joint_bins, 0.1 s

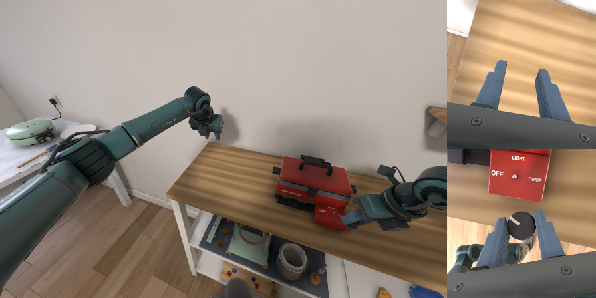R joints 34 80 -41 122 -103 70 34, 403 -330 96, 27 17 -95, 8 -99 -15, 31. L joints 80 16 -70 61 -121 74 30, 684 92 176, 49 -12 -87, -21 -98 2, 36. Torso joints 439. Base. Head 4 36. Camera 117 6 523, 81 6 -58, 7 -100 0

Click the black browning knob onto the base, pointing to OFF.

133 123 123 121 126 121 102 0 128 128 128 128 128 128 128 83 128 128 128 128 128 128
